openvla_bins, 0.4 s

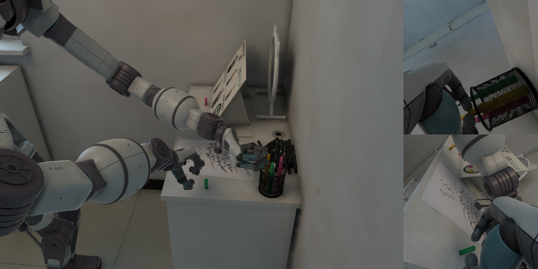R -18 149 1200, 44 74 51, 36 -67 66, 12, tips 24 35 133, 26 81 135, 8 54 93. L 221 80 1179, 98 15 -15, 21 -50 84, 0, tips 24 -44 133, 27 -71 135, 9 -55 80. Base. Camera 864, -2 -82 -57

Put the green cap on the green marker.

128 128 128 128 128 128 26 128 128 128 128 128 128 128 128 128 128 128 128 128 128 128 21 128 134 128 127 121 128 128 128 136 128 128 128
